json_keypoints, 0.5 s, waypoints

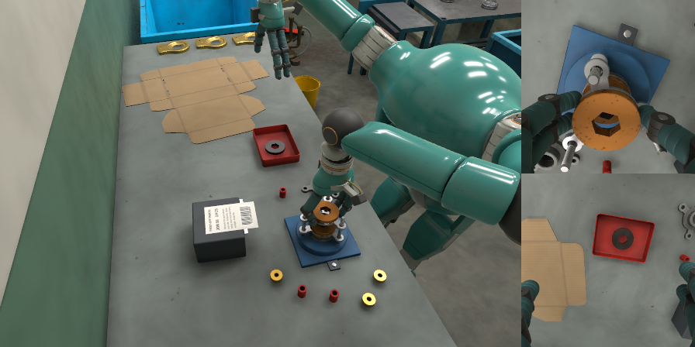R 400 -258 272, 0 0 -100, 0 100 0, 126, tips 0 -75 146, 12 74 147, -12 74 147. L 443 120 91, 1 -1 -100, 100 9 1, 52, tips 0 35 145, 12 -32 146, -12 -36 147. Base. Camera 778 530 715, -29 -66 -70, -91 42 -1
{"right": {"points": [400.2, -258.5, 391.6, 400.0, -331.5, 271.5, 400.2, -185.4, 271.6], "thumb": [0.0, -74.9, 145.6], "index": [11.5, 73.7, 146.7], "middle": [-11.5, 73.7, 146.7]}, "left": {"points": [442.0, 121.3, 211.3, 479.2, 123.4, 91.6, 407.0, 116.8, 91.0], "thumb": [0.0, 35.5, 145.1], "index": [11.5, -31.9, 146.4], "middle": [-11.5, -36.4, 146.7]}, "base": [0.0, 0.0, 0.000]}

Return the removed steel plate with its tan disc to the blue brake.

{"right": {"points": [400.3, -259.0, 391.7, 399.9, -331.8, 271.6, 400.1, -185.7, 271.8]}, "left": {"points": [441.8, 120.7, 185.7, 472.1, 123.1, 66.0, 414.3, 117.3, 65.4], "thumb": [0.0, 16.8, 141.2], "index": [11.5, -17.7, 143.6], "middle": [-11.5, -21.0, 144.3]}}
